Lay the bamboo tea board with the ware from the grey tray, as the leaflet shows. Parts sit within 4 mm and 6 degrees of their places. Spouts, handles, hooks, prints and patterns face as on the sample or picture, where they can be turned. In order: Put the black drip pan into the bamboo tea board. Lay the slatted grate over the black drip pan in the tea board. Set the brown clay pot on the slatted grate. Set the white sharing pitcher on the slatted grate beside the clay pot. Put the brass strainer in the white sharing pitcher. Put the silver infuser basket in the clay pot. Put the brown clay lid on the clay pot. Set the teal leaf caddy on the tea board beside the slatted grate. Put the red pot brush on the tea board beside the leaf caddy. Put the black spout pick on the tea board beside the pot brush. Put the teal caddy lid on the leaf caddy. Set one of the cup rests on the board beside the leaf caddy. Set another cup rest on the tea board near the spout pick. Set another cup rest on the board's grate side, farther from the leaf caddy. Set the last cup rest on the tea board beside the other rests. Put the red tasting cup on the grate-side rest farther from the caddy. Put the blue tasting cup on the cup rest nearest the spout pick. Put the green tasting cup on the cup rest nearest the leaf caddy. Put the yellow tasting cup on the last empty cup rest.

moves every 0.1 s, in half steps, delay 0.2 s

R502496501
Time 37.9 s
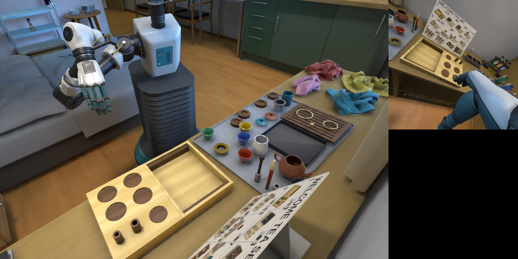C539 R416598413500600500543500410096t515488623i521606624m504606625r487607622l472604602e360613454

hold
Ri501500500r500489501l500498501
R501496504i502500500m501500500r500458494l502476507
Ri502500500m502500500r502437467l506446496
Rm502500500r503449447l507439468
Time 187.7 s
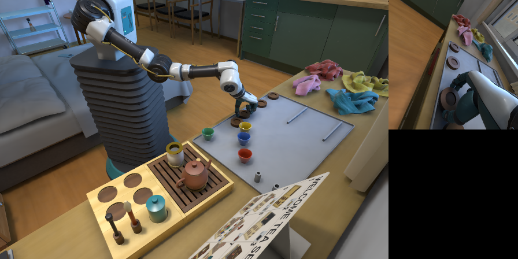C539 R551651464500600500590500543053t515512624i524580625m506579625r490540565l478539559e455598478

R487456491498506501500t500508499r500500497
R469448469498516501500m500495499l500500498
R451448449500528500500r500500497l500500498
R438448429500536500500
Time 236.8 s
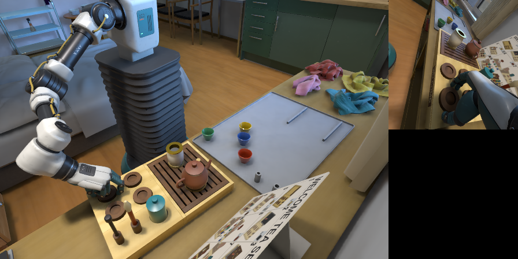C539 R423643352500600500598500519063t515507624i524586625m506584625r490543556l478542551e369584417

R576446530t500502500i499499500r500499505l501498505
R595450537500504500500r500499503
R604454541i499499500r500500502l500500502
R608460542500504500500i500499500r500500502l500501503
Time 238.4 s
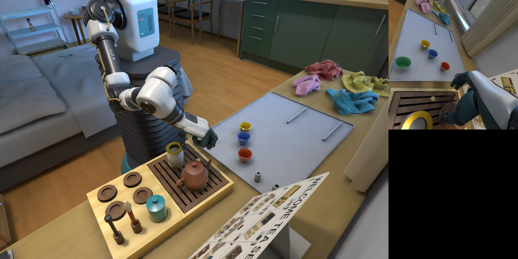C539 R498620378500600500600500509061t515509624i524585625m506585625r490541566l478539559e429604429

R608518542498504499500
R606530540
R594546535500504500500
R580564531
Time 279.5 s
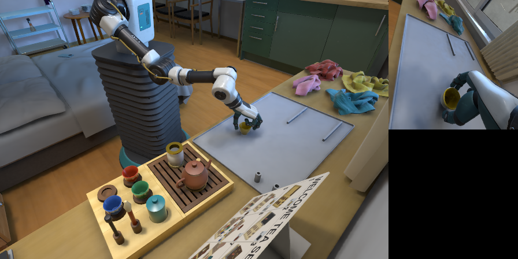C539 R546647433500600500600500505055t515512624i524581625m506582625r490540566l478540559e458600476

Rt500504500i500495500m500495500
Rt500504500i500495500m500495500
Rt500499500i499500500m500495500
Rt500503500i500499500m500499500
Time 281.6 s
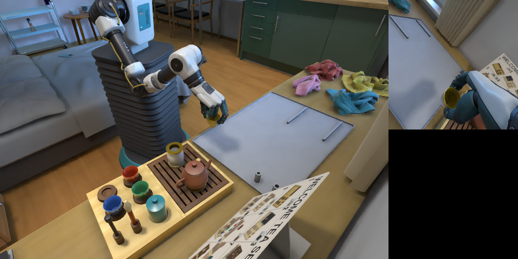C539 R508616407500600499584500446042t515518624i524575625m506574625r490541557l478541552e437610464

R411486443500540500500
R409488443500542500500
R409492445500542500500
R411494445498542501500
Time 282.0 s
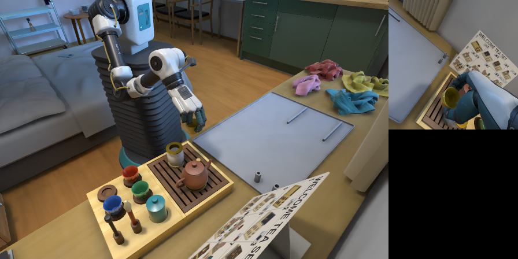C539 R489614395500600500566500425042t515518624i524575625m506574625r490542556l478542551e422610454

R411496445498540501500
R411498443500540500500
R411500443500542500500
R411504443501542502500
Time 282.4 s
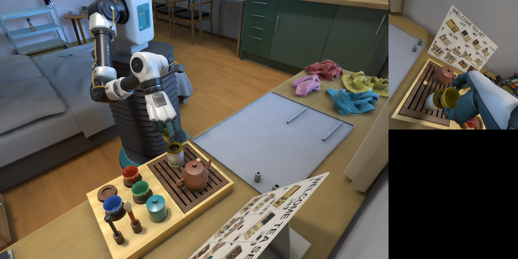C539 R471613384500600499542500409042t515518624i524575625m506574625r490542556l478541551e404606446

R411508443501542502500
R409510443500542500500
R409514443498542501500
R411518443498540501500
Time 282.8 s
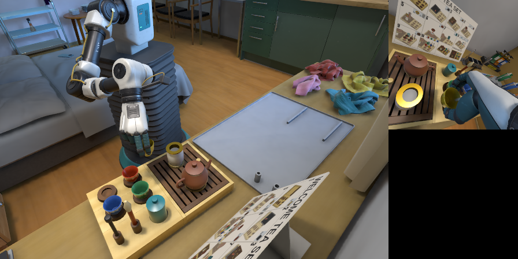C539 R453615372499600500513501401042t515518624i524575625m506574625r490542556l478542551e388596439

R411526443500540500500
R413536444500540500500
R416548448498538501500
R434554460498530501500
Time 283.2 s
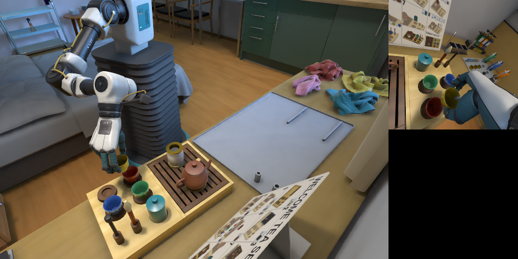C539 R435621359500600500485500401042t515518624i524575625m506574625r490542556l478542551e376586435

R459552478498518501500
R481538492500510500500
hold
R499500502
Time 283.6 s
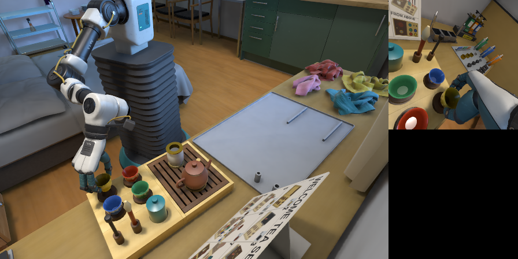C539 R423632352500600500467500406042t515518624i524575625m506574625r490542556l478542551e376588436

R501496504
hold
R501496504498500501500
R499502504
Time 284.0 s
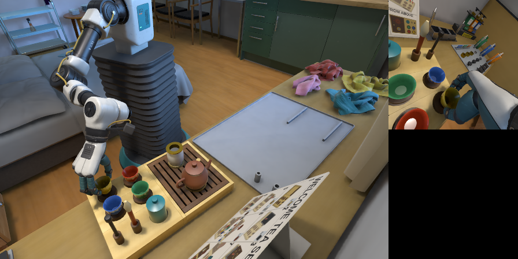C539 R423633352500600500466500406042t515518624i524575625m506574625r490542556l478542551e377589437

R499510504496500499500
R499512502
R499512502
R499506502
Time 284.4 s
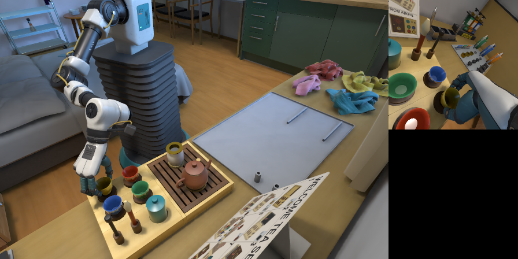C539 R423635352500600498466498406042t515518624i524575625m506574625r490542556l478542551e377590438

R499504502
hold
hold
hold
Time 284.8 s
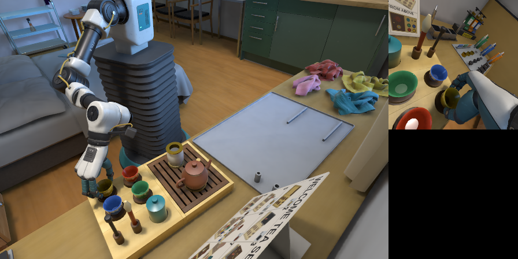C539 R423637352500600498466498406042t515518624i524575625m506574625r490542556l478542551e377592438

hold
Rt501508499i499495500m500496499
Rt500503500i500498500m500498500
Rt500499500i500501500m500501500
Rt500497500i500503500m500503500
Rt500495500i500505500m500505500
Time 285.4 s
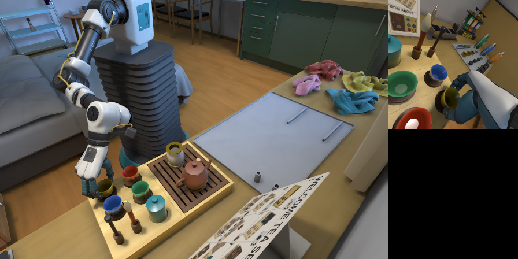C539 R423637352500600498466498406043t515517624i524575625m506575625r490542556l478542551e377592439

Rt500492500i500508500m500509500r500500503l500499502
Rt500495500i500506500m500507500r500499504l501498506
Rt500498500r500498507
Rl500499502
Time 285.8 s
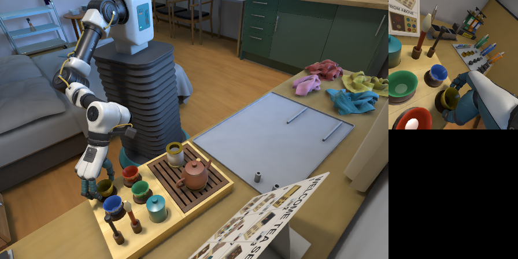C539 R423637352500600498466498406056t515510624i524582625m506582625r490542558l478541553e377592439

Rr500499505l500500502
R501492502r500500502l500500502
R501478502r500500502
R499456502
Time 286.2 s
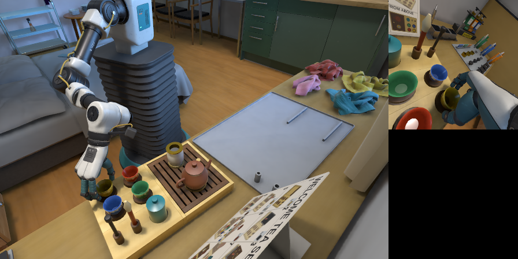C539 R423637352500600498466498406059t515510624i524584625m506584625r490540565l478539557e377592439

R497424503l500500501
R499400504502500499500
R499386502
R499388502504500499500
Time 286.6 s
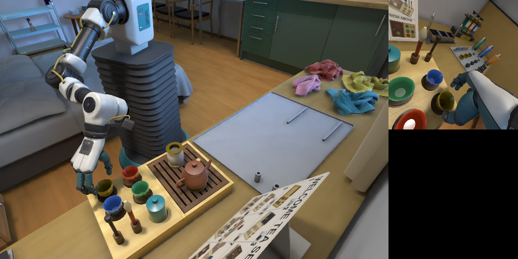C539 R423627352500600498466498406059t515510624i524584625m506584625r490540566l478539559e375587436

R499406502
R499430504
R499462504
Re499492496
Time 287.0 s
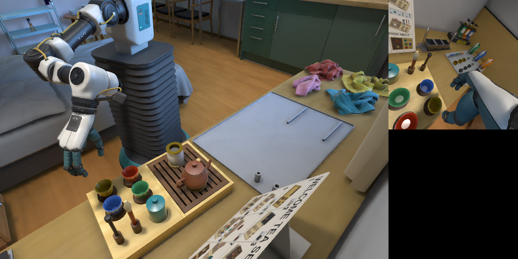C539 R423607352501600500466500406059t515510624i524584625m506584625r490540566l478539559e369568430

hold
hold
hold
hold
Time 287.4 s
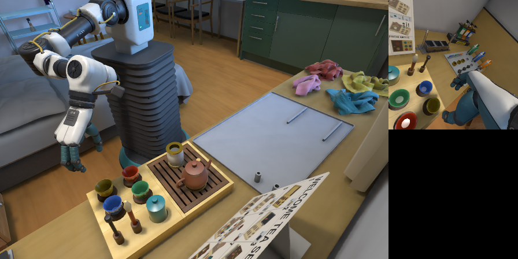C539 R423605352501600500466500406059t515510624i524584625m506584625r490540566l478539559e369562429

B499500500
B492503500
B479508500
B464513500
B453517500
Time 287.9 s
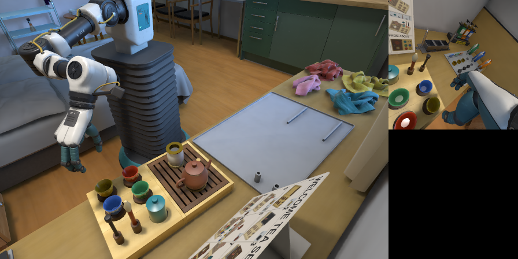C539 R422606353500600501466501406059t515510624i524584625m506584625r490540566l478539559e368562430

B447520500
R490494511500498500500 B448519500
B454517500
B465513500
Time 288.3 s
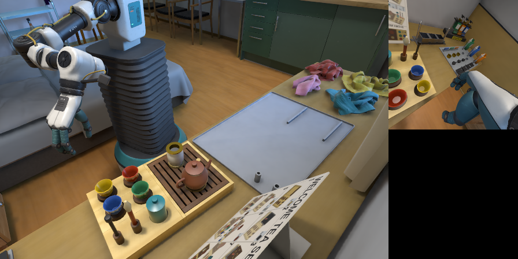C539 R407604370501600500466500406059t515510624i524584625m506584625r490540566l478539559e355561444

B480508500
hold
R509502494
hold
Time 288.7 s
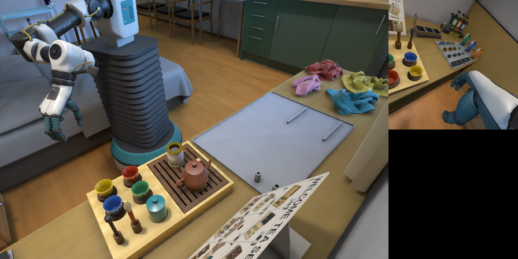C539 R397604381501600500467500406059t515510624i524584625m506584625r490540566l478539559e344562457

hold
hold
hold
hold
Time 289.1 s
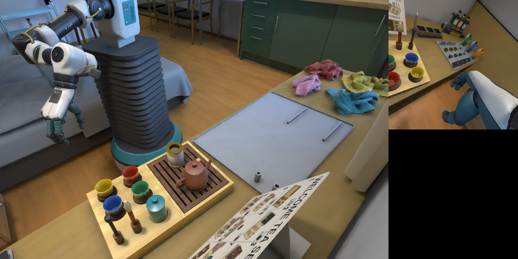C539 R399605379500600500466501406059t515510624i524584625m506584625r490540566l478539559e344563457

hold
hold
hold
hold
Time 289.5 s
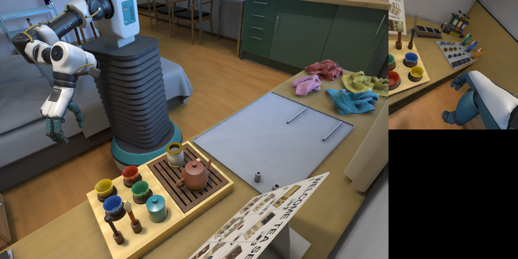C539 R399605380500600500467500406059t515510624i524584625m506584625r490540566l478539559e344563457

hold
hold
hold
hold
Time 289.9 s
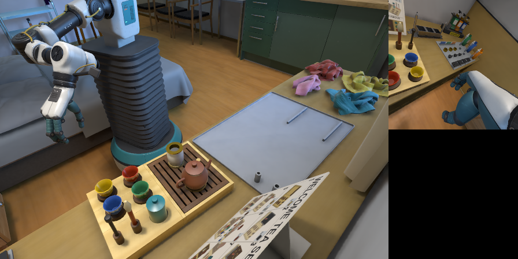C539 R399605380500600500466500406059t515510624i524584625m506584625r490540566l478539559e344563457

hold
hold
hold
